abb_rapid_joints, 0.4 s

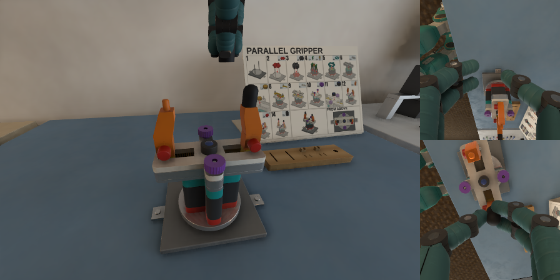R joints 100 47 -61 111 -78 101 -79, 379 -61 260, 0 -1 -100, 97 -24 1, 6, tips 0 -11 145, 12 10 146, -12 14 146. L joints 78 97 -58 128 -65 73 45, 343 253 224, 0 -31 -95, 100 -7 2, 26, tips 0 22 145, 12 -21 146, -12 -21 146. Torso joints 473. Base. Head -9 30. Camera 197 -15 249, 85 -14 -51, -16 -99 0
T_ROB_R: MoveAbsJ [99.9,46.9,-60.7,111.4,-78.2,100.9,-78.7], vmax, fine, tool0;
T_ROB_R: g_MoveTo 5.8;
T_ROB_R: Set_thumb [0.0,-11.0,144.8];
T_ROB_R: Set_index [11.5,9.7,145.9];
T_ROB_R: Set_middle [-11.5,14.2,145.9];
T_ROB_L: MoveAbsJ [77.6,97.2,-57.6,128.2,-64.6,73.4,45.1], vmax, fine, tool0;
T_ROB_L: g_MoveTo 25.5;
T_ROB_L: Set_thumb [0.0,21.7,145.2];
T_ROB_L: Set_index [11.5,-20.8,146.5];
T_ROB_L: Set_middle [-11.5,-21.1,146.2];
Set_torso [473.5];
Set_base [0.0,0.0,0.0];
Set_head [-9.3,30.5];

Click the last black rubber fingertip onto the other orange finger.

T_ROB_R: MoveAbsJ [101.4,36.0,-63.6,106.2,-81.7,98.8,-76.6], vmax, fine, tool0;
T_ROB_R: g_MoveTo 0.0;
T_ROB_R: Set_thumb [0.0,0.8,139.8];
T_ROB_R: Set_index [11.5,3.0,142.8];
T_ROB_R: Set_middle [-11.5,2.4,141.1];
T_ROB_L: MoveAbsJ [77.6,97.2,-57.6,128.2,-64.5,73.3,45.0], vmax, fine, tool0;
T_ROB_L: g_MoveTo 25.2;
T_ROB_L: Set_thumb [0.0,21.4,145.2];
T_ROB_L: Set_index [11.5,-20.9,146.4];
T_ROB_L: Set_middle [-11.5,-21.2,146.2];
Set_base [0.0,0.1,0.0];
Set_head [-9.2,30.5];
